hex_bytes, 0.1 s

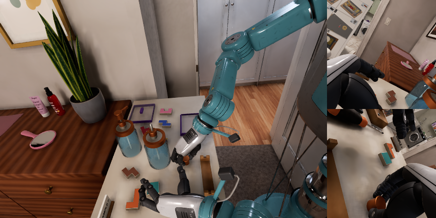R 7 500 377, -9 98 18, -90 0 -43, 18, tips 15 31 123, 24 63 125, 6 64 124. L -63 416 260, -34 31 89, 93 0 36, 90, tips 15 6 124, 24 -96 127, 7 -101 125. Camera 521, -9 59 80, 99 14 0

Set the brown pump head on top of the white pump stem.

7CB80B745800800800F818008008008008008008008008008008008008008008000ED800800800800800800800800800
